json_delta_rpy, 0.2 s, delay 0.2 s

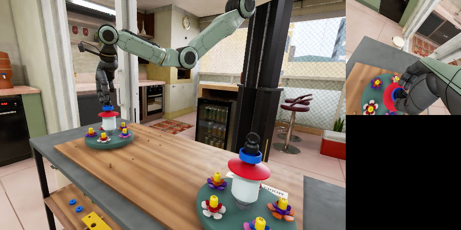R 754 28 210, -5 27 -96, 19 -94 -27, 33, tips 20 30 149, 31 82 150, 9 82 150, -13 48 80. Base. Camera 725 826 345, -33 -91 -26, -94 33 3

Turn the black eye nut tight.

{"arm": {"position": {"x": 5.4, "y": -9.0, "z": -0.1}, "rotation": {"roll": 0.1, "pitch": 0.1, "yaw": 3.8}}}
